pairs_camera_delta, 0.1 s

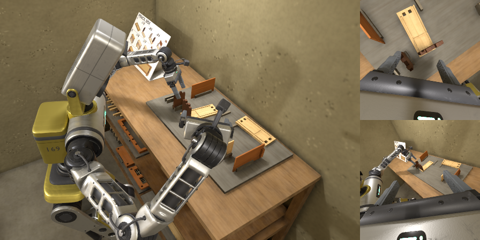R 72 -3 822, 4 -32 95, 98 19 2, 110. L 3 -147 1479, 38 77 51, -24 62 -75, 91. Base. Camera 1014, 5 -76 -65

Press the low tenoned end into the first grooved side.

R: position x=+0 y=+0 z=+0 | L: position x=-3 y=-8 z=+11 rotation rx=-0.3 ry=+7.3 rz=+6.1 | base forward=+0 left=+0 turn_left=+0.0
